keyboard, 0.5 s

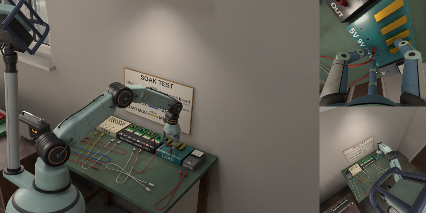R 98 1044 1596, 0 100 0, 100 0 -9, 54, tips 0 -21 146, 56 32 151, -16 10 146. Base. Camera 1131, 1 45 89, 100 -3 0

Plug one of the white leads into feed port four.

> r70 w19 q1 z8 index 6 4 -3
